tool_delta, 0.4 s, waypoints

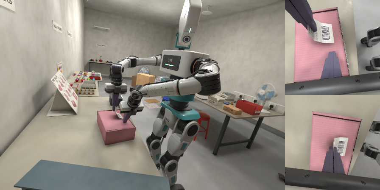R -136 353 773, 0 100 0, 89 0 46, 0. L -58 397 720, -23 86 45, 89 0 46, 0. Base. Camera 1236, 4 29 96, 99 -13 0

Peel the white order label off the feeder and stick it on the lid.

R500502498500500500500 L498500503500500500500 B500500500
